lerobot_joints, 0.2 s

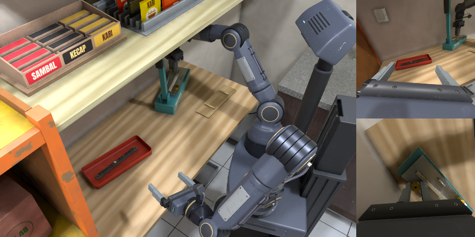R joints 2 36 -21 59 -7 80 111, 554 -401 92, 0 0 -100, -78 63 0, 25. L joints 42 -3 -14 133 76 76 19, 365 295 153, 81 -58 -13, -59 -76 -28, 110. Torso joints 434. Base. Camera 176 830 998, 20 -69 -70, -96 -28 0
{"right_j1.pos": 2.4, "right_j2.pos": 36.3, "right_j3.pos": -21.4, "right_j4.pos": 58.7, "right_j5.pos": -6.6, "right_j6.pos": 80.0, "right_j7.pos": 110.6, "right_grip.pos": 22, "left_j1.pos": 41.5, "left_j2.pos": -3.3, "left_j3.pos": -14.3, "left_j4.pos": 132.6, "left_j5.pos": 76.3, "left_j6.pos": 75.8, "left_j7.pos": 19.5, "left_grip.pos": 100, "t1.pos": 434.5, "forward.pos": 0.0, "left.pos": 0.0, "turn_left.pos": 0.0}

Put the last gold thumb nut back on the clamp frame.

{"right_j1.pos": 1.2, "right_j2.pos": 36.6, "right_j3.pos": -23.8, "right_j4.pos": 59.0, "right_j5.pos": -5.1, "right_j6.pos": 79.7, "right_j7.pos": 121.6, "right_grip.pos": 32, "left_j1.pos": 41.5, "left_j2.pos": -3.4, "left_j3.pos": -14.3, "left_j4.pos": 132.6, "left_j5.pos": 76.3, "left_j6.pos": 75.8, "left_j7.pos": 19.5, "left_grip.pos": 100, "t1.pos": 434.3, "forward.pos": 0.0, "left.pos": 0.0, "turn_left.pos": 0.0}
